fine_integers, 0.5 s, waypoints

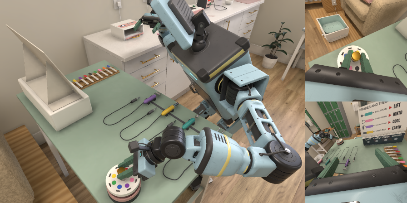R 303 -303 298, 73 62 -29, 64 -77 -5, 110. L 629 378 106, 71 -25 -65, -32 -95 1, 26. Base. Camera 667 742 685, -28 -72 -63, -93 37 0
30305,-30275,29829,-21028,-7170,-15264,11000,62887,37828,10577,27010,-4337,12309,2639,0,0,0

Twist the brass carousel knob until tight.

30313,-30342,29855,-21021,-7167,-15271,11000,62807,37766,10741,26142,-6126,12004,4639,-9,-22,0
